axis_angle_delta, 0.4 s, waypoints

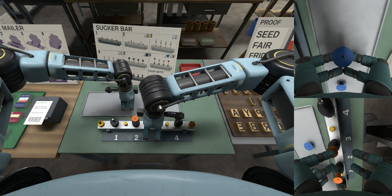R 287 -24 106, 2 -2 -100, -99 13 -2, 33, tips 19 -23 107, 19 26 110, -19 25 109, -19 -25 109. L 436 89 24, 0 0 -100, 100 -1 0, 9, tips 19 12 108, 19 -13 108, -19 -7 105, -19 8 105. Base. Head 0 57. Camera 121 0 562, 54 0 -84, 0 -100 0

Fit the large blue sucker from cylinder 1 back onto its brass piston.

right position: 0.0 -0.1 1.1; rotation: 0.47 0.88 0.07 1.3; gripper: 4.5; thumb: 0.0 -1.2 1.0; index: 0.0 0.5 0.5; middle: 0.0 0.6 0.6; ring: 0.0 -0.6 0.6
left position: -0.1 0.0 2.1; rotation: 0.99 0.13 -0.01 0.5; gripper: 0.0; thumb: 0.0 -0.4 -0.3; index: 0.0 0.7 -0.4; middle: 0.0 0.0 0.0; ring: 0.0 0.0 0.0
base: 0.0 0.0 0.0
head: -0.1 0.0
